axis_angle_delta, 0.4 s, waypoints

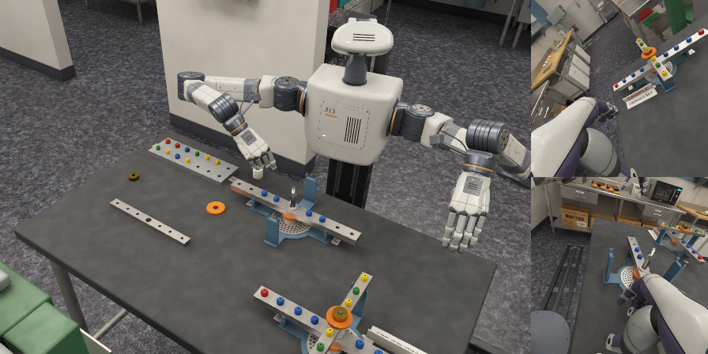R 353 -170 89, -31 24 -92, 54 84 3, 29, tips 15 16 124, 15 77 125, 6 43 74, -10 40 66, -21 39 60. L 557 383 212, 0 0 -100, -100 0 0, 96, tips 15 12 123, 21 -106 124, 4 -106 125, -13 -107 122, -28 -104 102. Base. Camera 1465 308 971, -73 -32 -61, -41 91 2

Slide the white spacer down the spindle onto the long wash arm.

right position: -3.1 -5.0 -4.4; rotation: 0.19 0.90 0.39 6.0; gripper: 2.9; thumb: 0.0 0.0 0.0; index: 0.0 0.0 0.0; middle: 0.1 0.0 0.0; ring: 0.0 0.0 -0.1; little: 0.0 0.0 0.0
left position: 0.0 0.0 0.0; rotation: 0.97 0.17 0.19 0.1
base: 0.0 0.0 0.0
